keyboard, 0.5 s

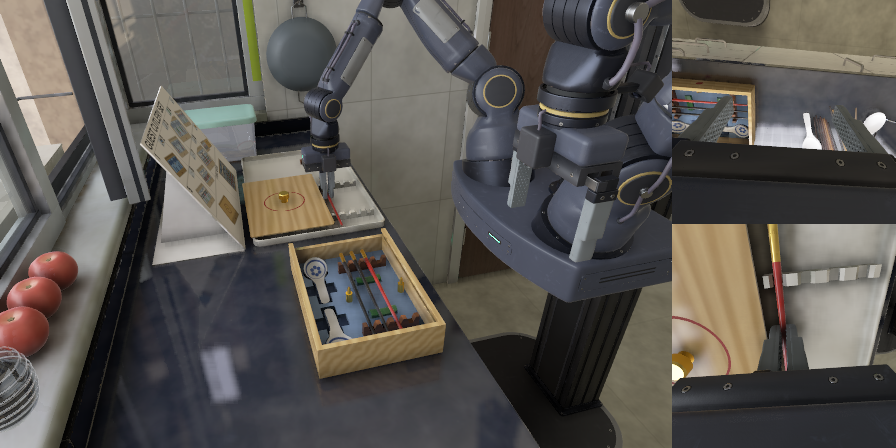R -41 533 1026, 0 100 0, 97 0 22, 5. L 231 281 451, 0 100 0, 23 0 -97, 110. Base. Camera 557, -2 52 85, 100 4 0

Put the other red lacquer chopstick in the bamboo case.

R> d1 r29 s2 x5
